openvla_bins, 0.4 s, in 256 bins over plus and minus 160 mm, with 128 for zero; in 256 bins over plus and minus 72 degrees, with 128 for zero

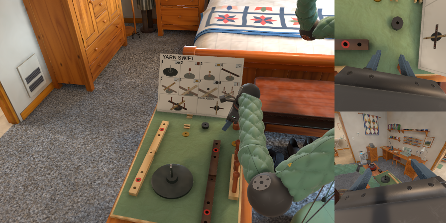R 411 -502 1062, -77 48 -41, -63 -65 43, 110. L 275 59 1329, -30 63 72, 42 -59 69, 50. Camera 964, -6 -78 -62

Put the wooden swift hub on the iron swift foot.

128 128 128 128 128 128 255 135 125 130 128 128 128 116
